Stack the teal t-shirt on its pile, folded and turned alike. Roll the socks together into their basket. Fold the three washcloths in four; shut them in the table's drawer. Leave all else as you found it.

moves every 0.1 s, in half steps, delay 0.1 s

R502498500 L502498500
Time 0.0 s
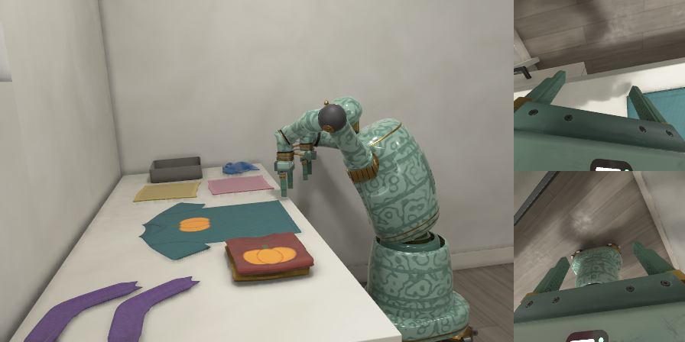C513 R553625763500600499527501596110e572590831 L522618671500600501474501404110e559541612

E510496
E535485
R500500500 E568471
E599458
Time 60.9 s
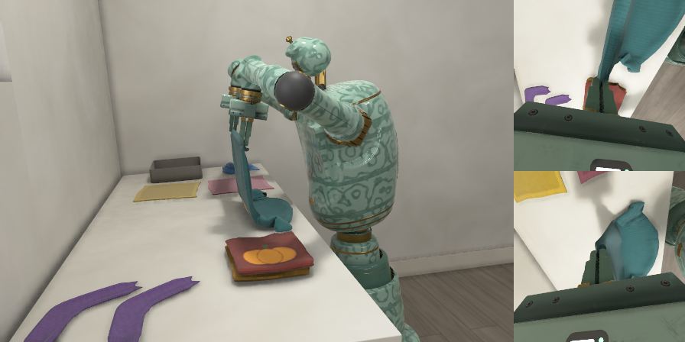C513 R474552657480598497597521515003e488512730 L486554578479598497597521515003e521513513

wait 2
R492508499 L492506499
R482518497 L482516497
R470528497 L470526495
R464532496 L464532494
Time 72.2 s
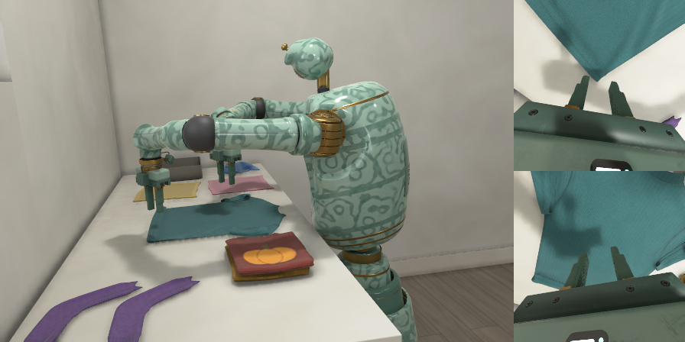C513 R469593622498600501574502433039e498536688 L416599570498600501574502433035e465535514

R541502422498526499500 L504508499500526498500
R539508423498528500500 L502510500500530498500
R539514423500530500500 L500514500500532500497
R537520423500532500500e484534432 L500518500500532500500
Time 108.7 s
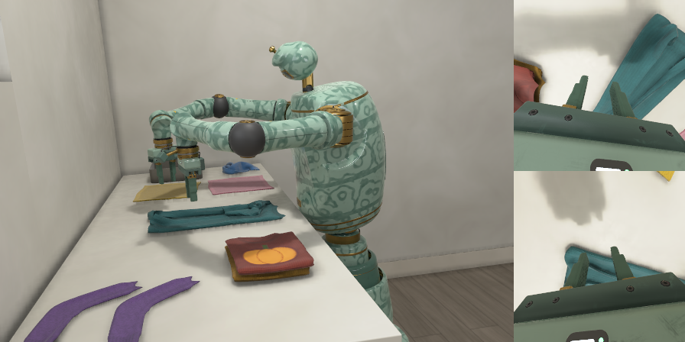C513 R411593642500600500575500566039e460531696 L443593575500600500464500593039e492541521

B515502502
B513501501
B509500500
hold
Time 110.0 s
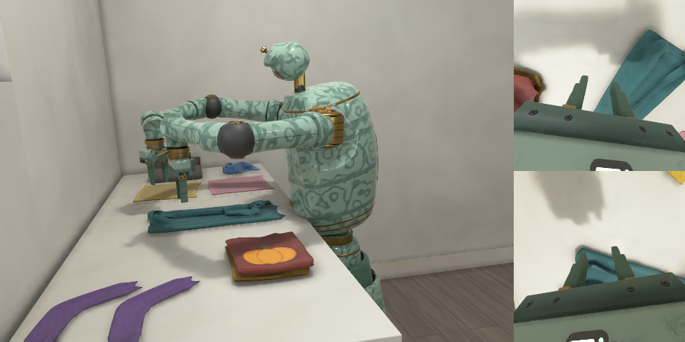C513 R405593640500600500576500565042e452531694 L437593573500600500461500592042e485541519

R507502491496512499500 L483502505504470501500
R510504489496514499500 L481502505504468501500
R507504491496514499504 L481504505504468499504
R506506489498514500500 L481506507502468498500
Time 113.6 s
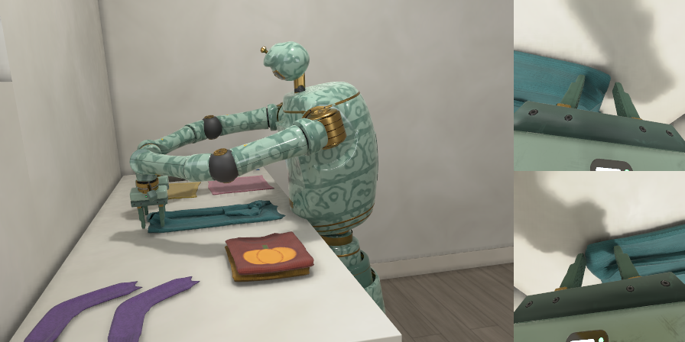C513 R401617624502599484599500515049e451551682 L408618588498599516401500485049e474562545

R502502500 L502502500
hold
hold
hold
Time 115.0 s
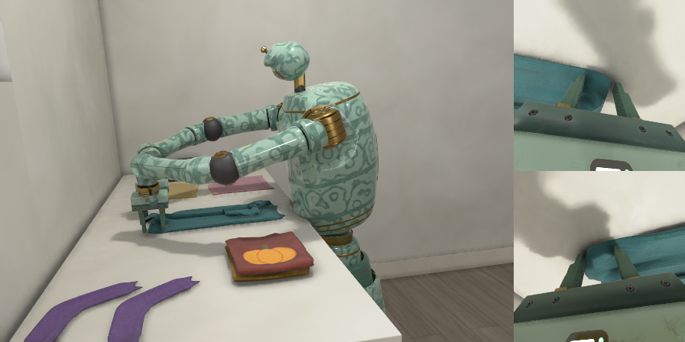C513 R401620624502599484599500515049e452552681 L409621588498599516401500485049e474564545

R502504500500500500496 L500506500500500500496
R504504501 L502504500
R504504501500500502496 L504504501500500500493
R504506499 L504504501
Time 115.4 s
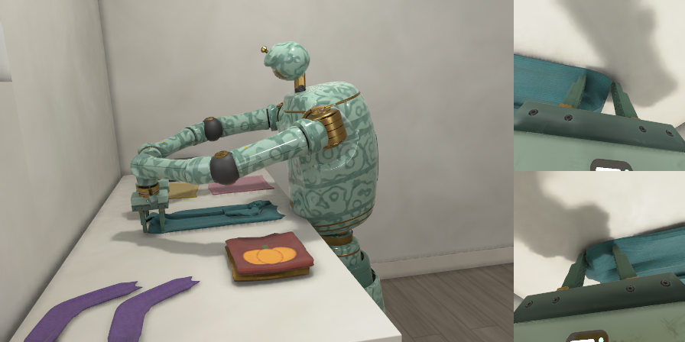C513 R402620624503599484599500515041e452552681 L409621588498599516401500485041e474564546

R504506501500500500495 L506506501500500502495
R506504501 L506506501
R506504501500500500495 L506504501500500500496
R506506501 L506504501
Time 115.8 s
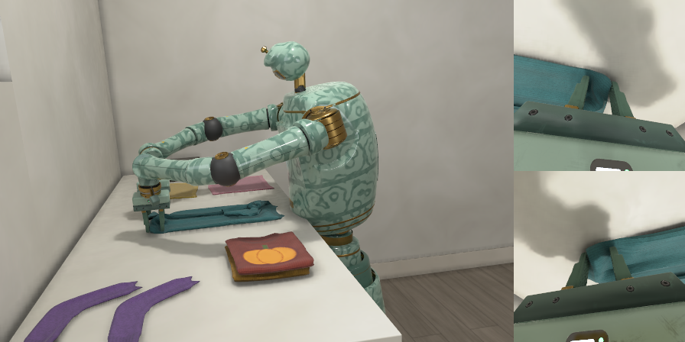C513 R403620624502599484599500515031e451552682 L410621588497599516401500485032e475564544

R506506501500500500496 L506506501500500500495
R508504501 L506506501
R506506501500500500494 L506506501500500500495
R506506501
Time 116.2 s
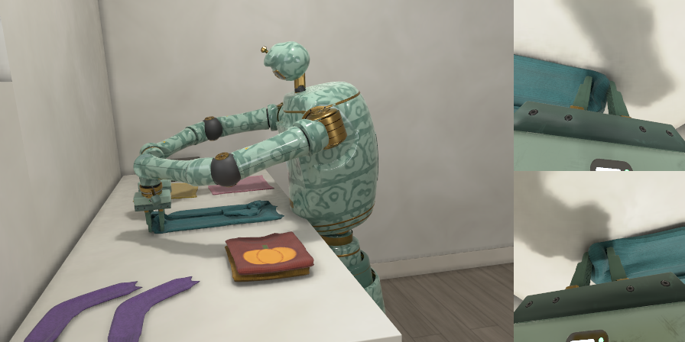C513 R404620624502599484599500515022e451552683 L411622588497599516401500485022e475565544

R506506501500500500495 L506506501500500500495
R506504501 L508506501
R506506501502500500495 L506506501500500500494
R506506501 L506506501
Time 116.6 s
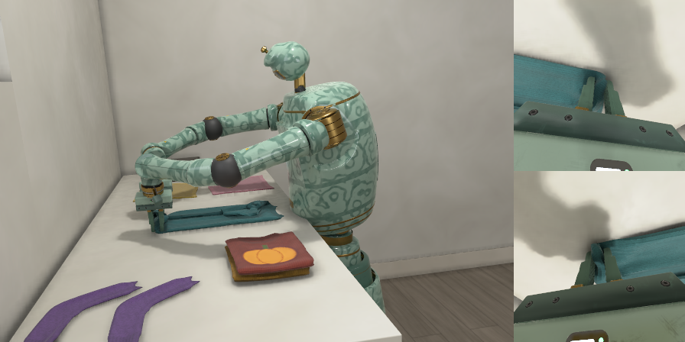C513 R405620624502599484599500515013e451552685 L412621589497599516401499485014e475565543

R506506501500500500493 L508508499500500498493
R508506501500500500493 L510506500500500498493
R510506502 L510506500
hold
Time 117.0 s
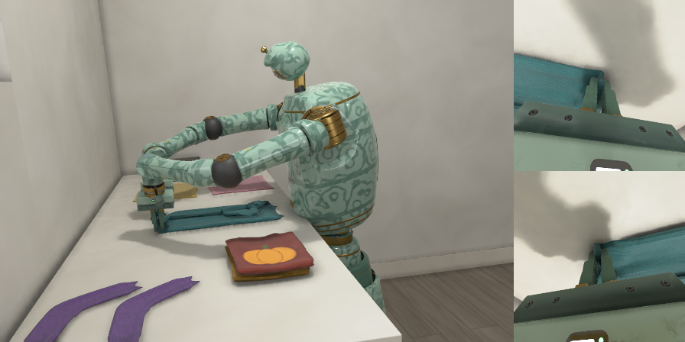C513 R406620624502599484599501515008e451552686 L413621589497599516401499486009e476565542

hold
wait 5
R504496501 L504496499
R506484501 L506486499
R506470503 L508470499
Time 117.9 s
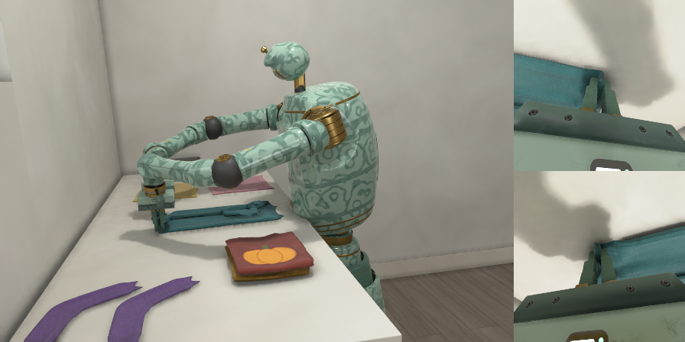C513 R406619624502599485599500515008e451551687 L413621589497599516401500485009e476565541

R508460501 L510458500
R512456502500500498500 L512456500498498500500
R512458502 L512458500
R514460504500500502500 L514460502498500500500
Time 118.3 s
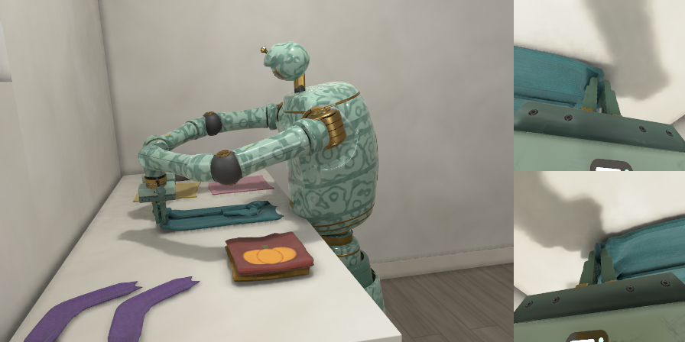C513 R408612624502599485599500515007e451547689 L415614589497599516401500485009e476562538

R514462502499500504500 L514460502499500504500
R518462503499500506500 L518462503499500506500
R520462503499500506500 L520462501499500506500
R524464504499500506500 L522464503499500506500
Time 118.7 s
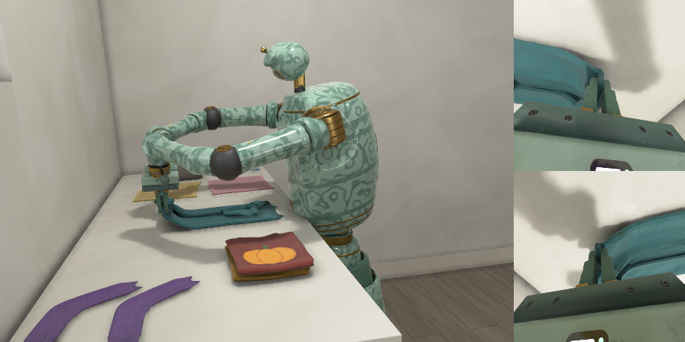C513 R411604625500599484599503515007e451542693 L418605589495599515401497485009e477558535

R526466504499500506500 L524466504499500506500
R528466504499500508500 L528466504499500506500
R530466505499500508500 L530466505499500508500
R534466505499500506500 L532468505499500508500
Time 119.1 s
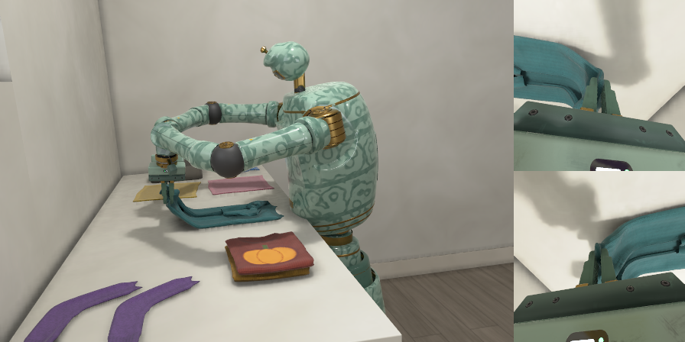C513 R416596626494598484599508515007e452537699 L423598590490599514401492485009e478555531

R534468505499500506500 L534470505499500506500
R528476504499500504500 L528476504499500504500
R520484503500500502500 L520484503
R510492502 L510492502500500502500
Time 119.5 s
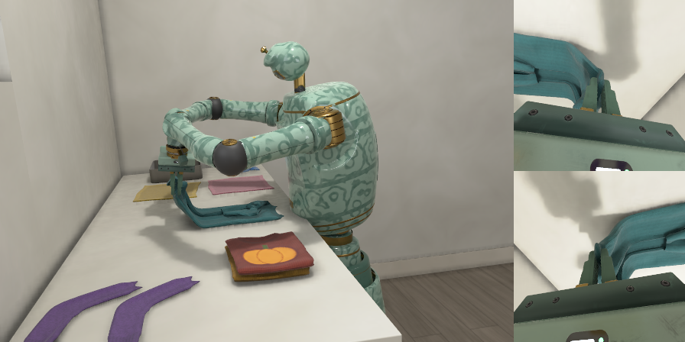C513 R423590627490598483598513514007e454533704 L429592591485598513402487485009e480553527

R504498501
hold
hold
hold
B499500500
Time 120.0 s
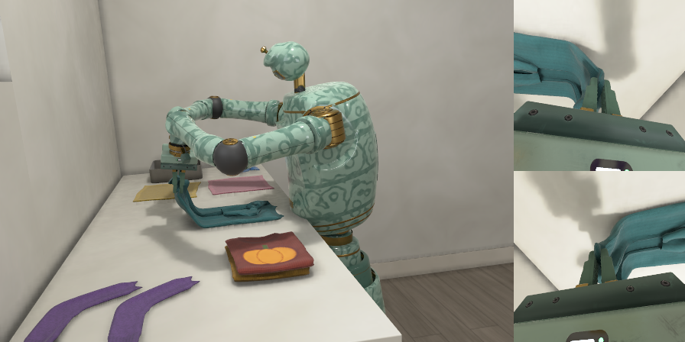C513 R424589627490598483598513514007e454533704 L430591591484598513402486485009e480553526

B492500500
B478500501
B462500501
B450500501
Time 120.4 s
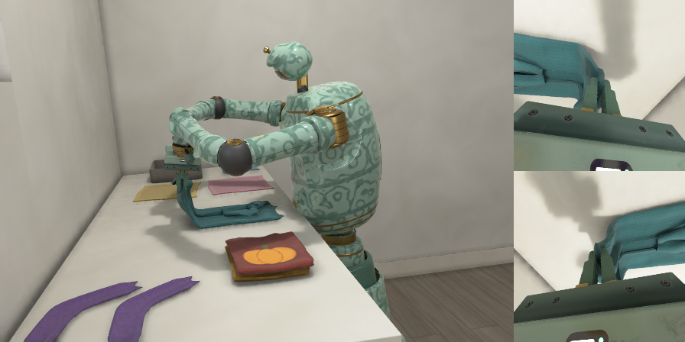C513 R429590627490598483598512515007e458533705 L435592592485598513402487485009e484553527

B444500501
R502500500500500502500 B443500502
R500500500 B448500502
B456499501
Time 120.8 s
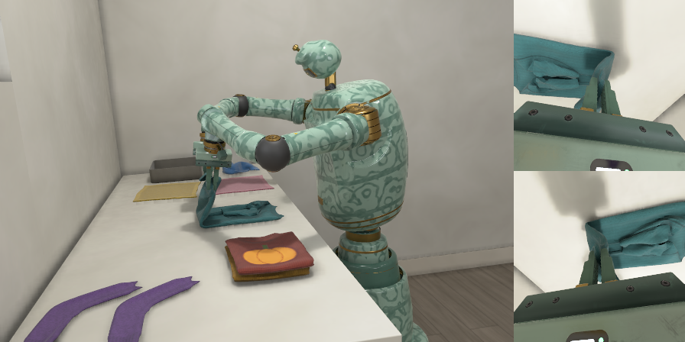C513 R453589630489598483598513515007e480533708 L460591595484598513402486485009e507553530

B469499501
B485500500
hold
hold
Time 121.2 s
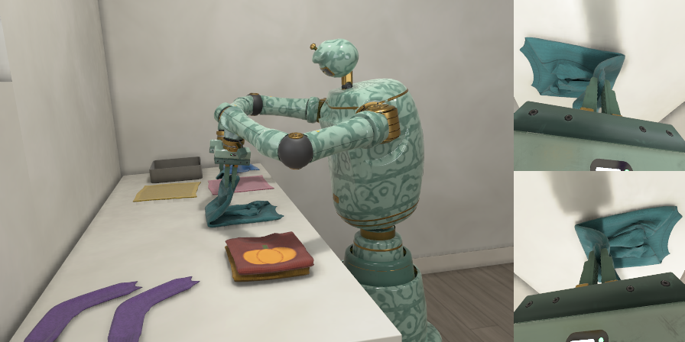C513 R464589632489598482598514515007e493533710 L471591597484598513402486484009e521553532

hold
hold
hold
hold
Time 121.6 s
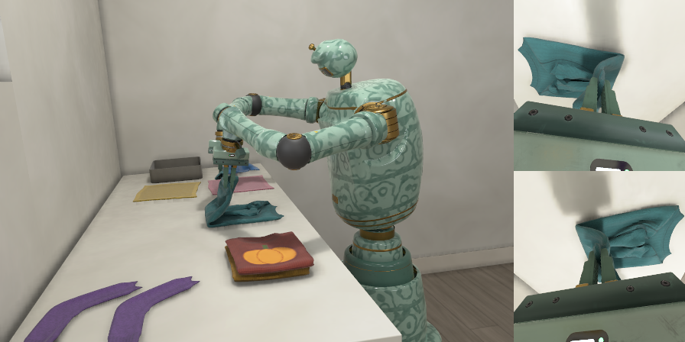C513 R464589632489598483598514515007e493533710 L471591596484598513402486484009e521553532

hold
R502498500
hold
hold
hold
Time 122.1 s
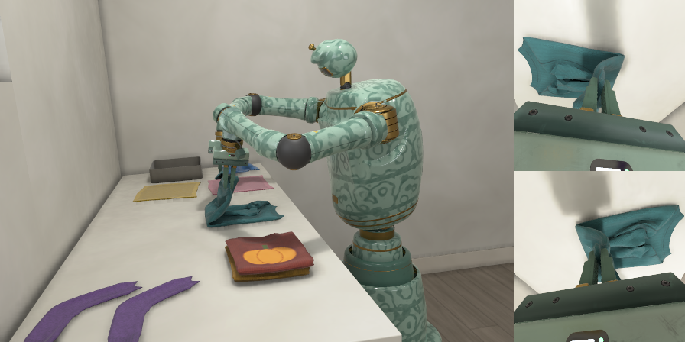C513 R464589632489598483598514515007e493533710 L470591596484598513402486484009e521553532

hold
L502498500
R510502504500500502500 L510502502500500502500
R519506505499500504500 L518506503499500504500
R529512507499500506500 L527510506499500506500
R535516510499500506500 L533514507499500506500
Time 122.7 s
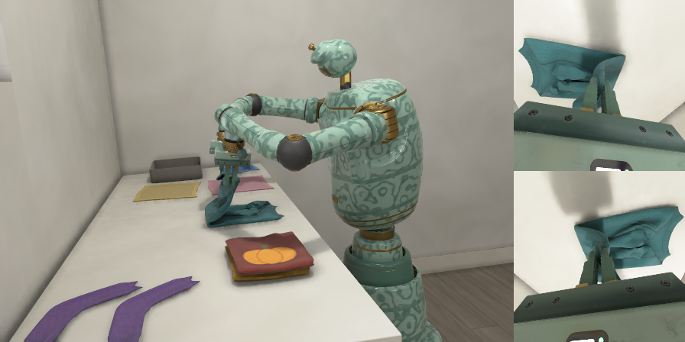C513 R465590632488598482598515515007e493533711 L472592597483598513402485485009e521554531

R537518510499500508500 L535518508499500508500
R537518510499500508500 L536518506499502508500
R535518508499500508500 L536520506499502508500
R533520507499500506500 L534520505499500506500
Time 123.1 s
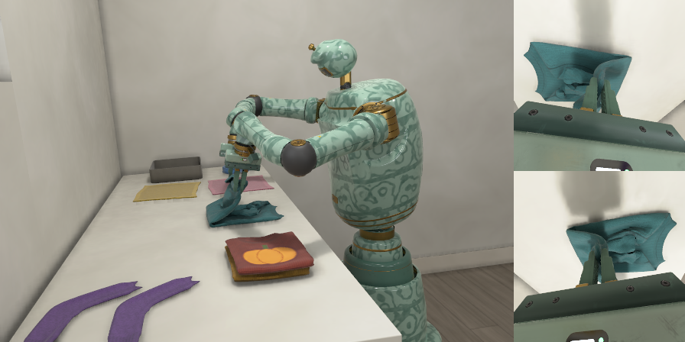C513 R473594634482597482597520515007e494535715 L479595598478597512403479485009e524557528

R533522507499500506500 L531522507499500506500
R535524508499500506500 L531522507499500506500
R536524506499500506500 L532524505499500506500
R534524505499500506500 L534526505499500506500
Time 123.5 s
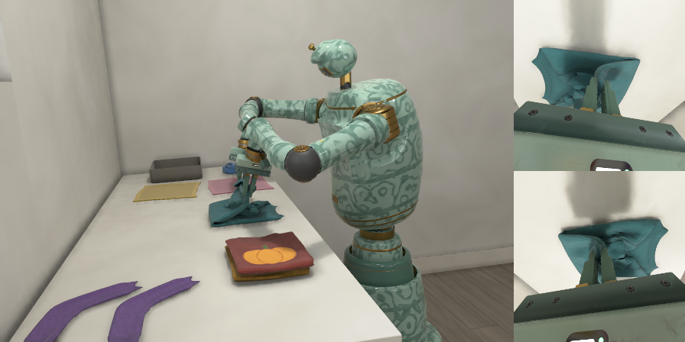C513 R480599636478596481596525514007e495537718 L486600599473596512404475486009e526561526

R532526505499500506500 L532528505499500506500
R529528507499500506500 L530528505499500506500
R528530504499500506500 L526530504
R526532504499500504500 L524532504499500504500
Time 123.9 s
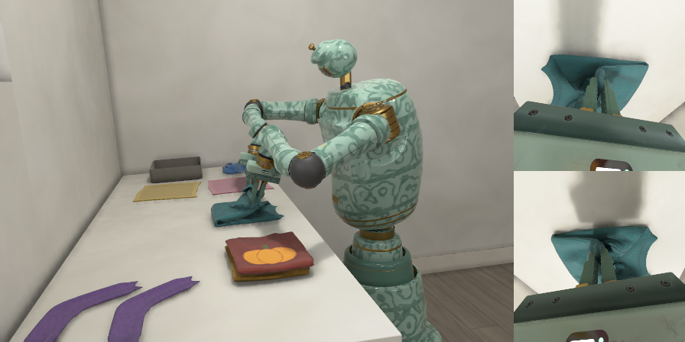C513 R486605637473594480594530514007e495540718 L492606600469594511406470486008e528565525

R524534504499500504500 L522534503499500506500
R522534503499500504500 L520534503
R516528503499500504500 L514528502499500504500
R510518502 L510520502e504504499
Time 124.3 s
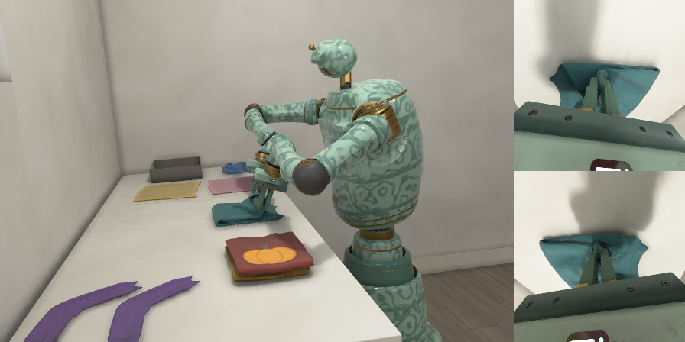C513 R491612637470593480594533514007e495545718 L496614601466593511407467486008e531569525

R506510501500498502500
hold
hold
hold
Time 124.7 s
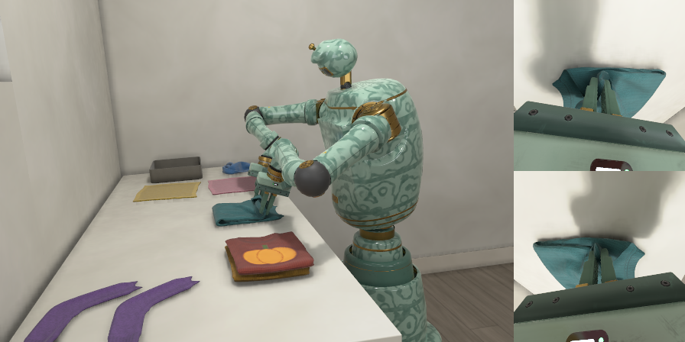C513 R492615638469593479593534514007e495546718 L498616601465593511407466486008e531570524

hold
R502496502500502498510 L502498498500500498509
R506494503501502494533 L506496499501500494532
R512494502504500488500 L512494502500500490500
R520492503504500486500 L520492503500500486500
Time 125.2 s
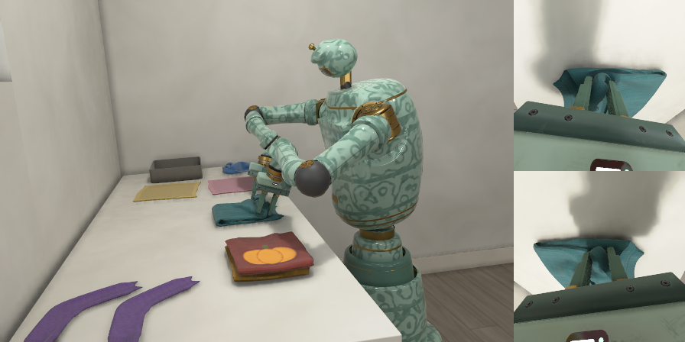C513 R492614638471593480594532514041e495546718 L498616601467594511406468486040e531570524

R536492506503500484500 L534492505503500484500
R547490508503500482500 L547490508503500482500
R541480507503502482500 L542480505503500482500
R525470506503502484500 L528470500503500484500
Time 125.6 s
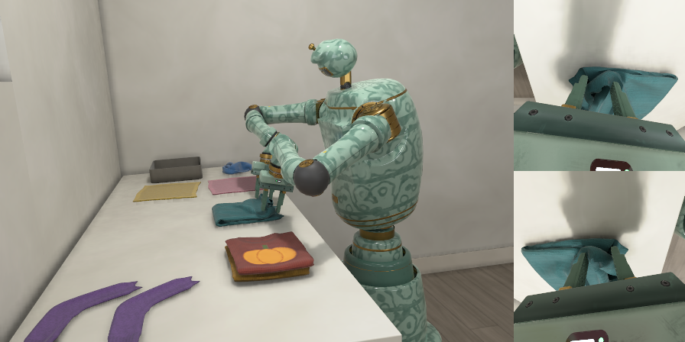C513 R499613639482597482597521514040e495546718 L505614602477597512403479485040e531569525

R513466508502500486500 L515464496502500488500
R504466511502500488500 L507464493502500490500
R496468510501500492500 L502468490501500492500
R491474509501500496500 L496474489501500494500
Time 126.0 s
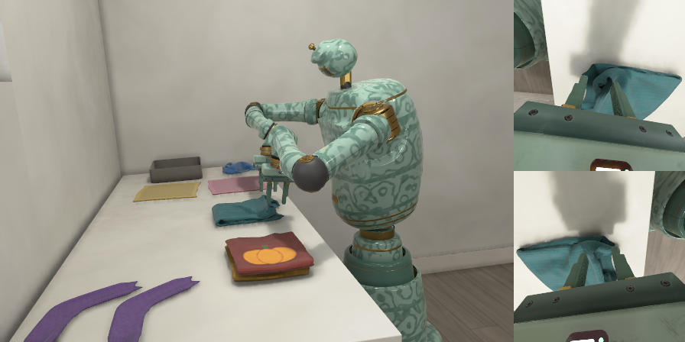C513 R503606641492598483598511514040e496542720 L509607602487598514402489485040e530566524

R484476510501500496500 L487476490501500496500
R480478511501500496500 L482478489501500496500
R472480512501500496500 L476480486501500496500
R468482513501500496500 L474480486499500496500
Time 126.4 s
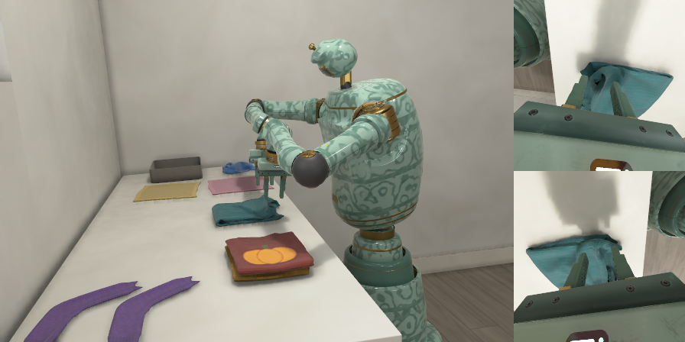C513 R500601643495599484599507514040e497539723 L506602599490598515401493485040e530563523

R461482514501500496500 L468482485499500496500
R455484515501500496500 L460484485501500496500
R449488514501500496500 L454486483
R445490513503500496500 L451488480501500496500
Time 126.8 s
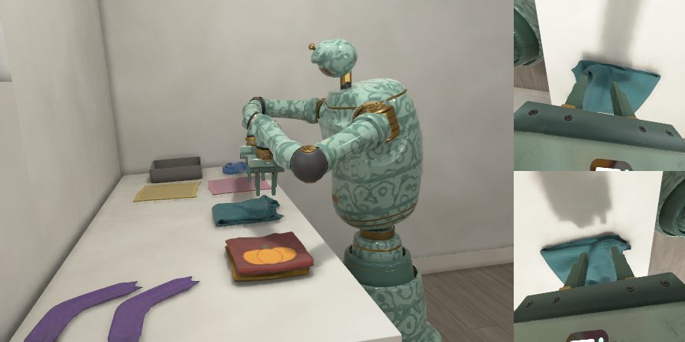C513 R492597646498599484599504514040e498537726 L499598596494599515401496485040e529560522

R439492514 L443490479
R435492516500500498500 L440494480501500496500
R445496513 L450496484
R460498510500500498500 L463496488
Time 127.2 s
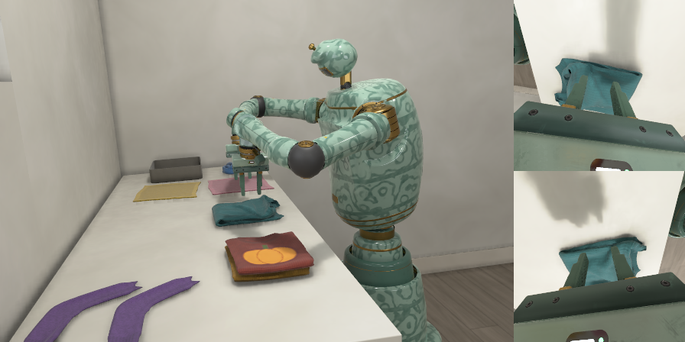C513 R479595649501599485599501515040e499536726 L487597592497599515401499485040e527557524

R481498505 L481498493
hold
L502500500500500500500
hold
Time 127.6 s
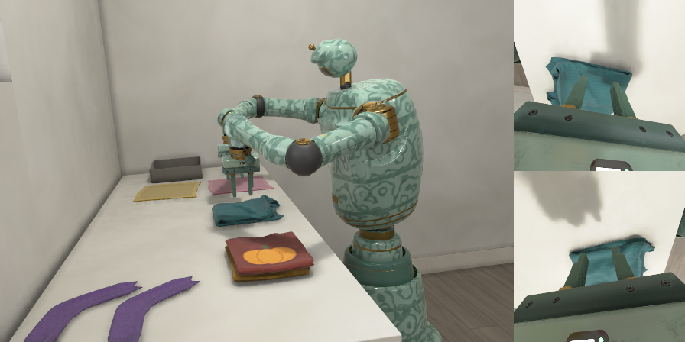C513 R473595650503599485599500515040e498536726 L482596590497599515401500485040e526556525

R498500498 L500500502
R491506491 L491504503
R484514483 L481512505
R474520475 L468520507
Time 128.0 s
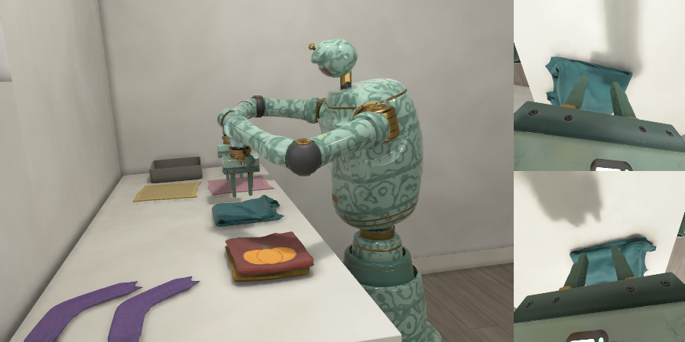C513 R473595649502599485599500515040e498536725 L481597590497599515401500485040e526556525

R466524470 L460524508
R463528468 L458526509
R463528466 L456526509
R463528466 L456526511
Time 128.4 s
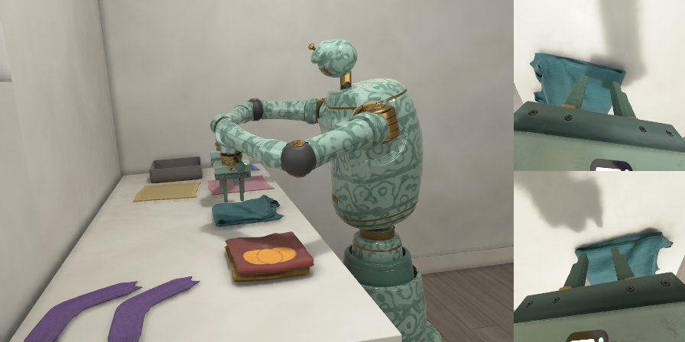C513 R466601643503599485599499515040e494539717 L474602592498599515401500486040e523558530

R465528466 L458526511
R463526466 L458528509
R465526468500500502500 L458526507
R472520475 L467520507
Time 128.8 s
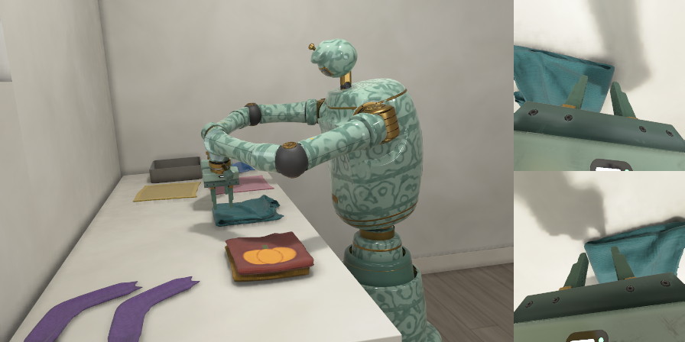C513 R458607636503599485599499514040e492543706 L464608594498599515401500485040e519559537

R481514483 L477512506
R491504491500500502500 L489506504
R499500496
hold
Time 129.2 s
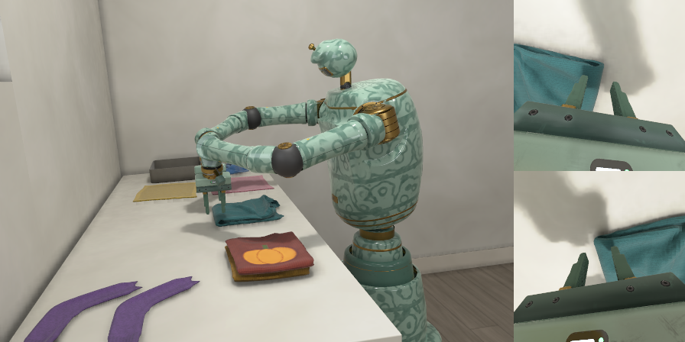C513 R453610632503599485599500514040e491545700 L459611596498599515401500485040e517560542

hold
R502504500 L504504501
R502510500 L506510501
R504518501 L508516501
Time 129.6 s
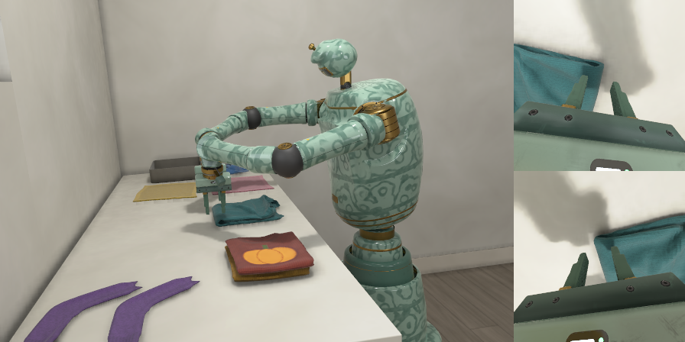C513 R453611632502599484599500514040e491546700 L459612596498599515401500485040e517561542

R504522501 L510520502
R504524501 L512524502
R504522501 L510524500
R504518501 L508518499
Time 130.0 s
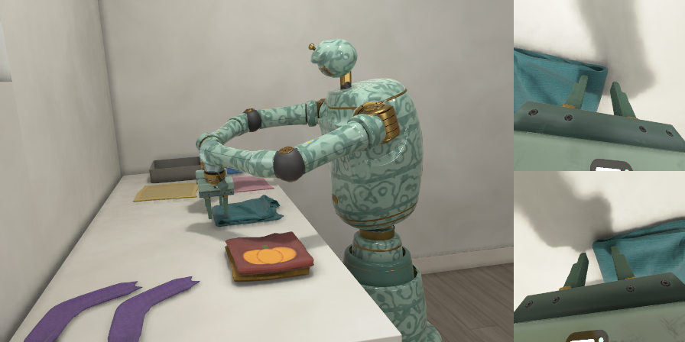C513 R453615632502599485599500514040e491548700 L461616596497599515401500485040e518563541

R504512501 L506512501
L504506501
hold
hold
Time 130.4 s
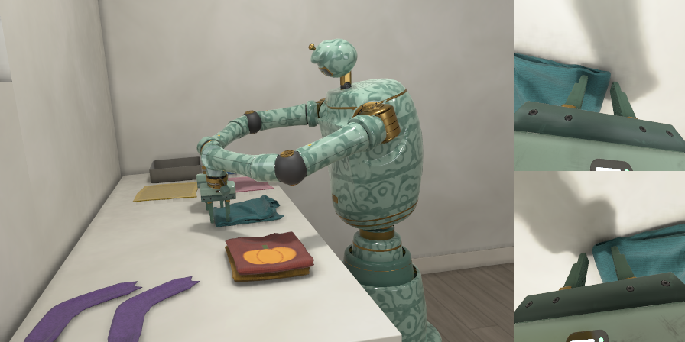C513 R454618632502599485599500514040e491550700 L462619596497599515401500485040e519565541

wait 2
R502502500 L502500500
L502504500
R500504500 L502506500
R500502500 L500504502
R502502500 L500504502
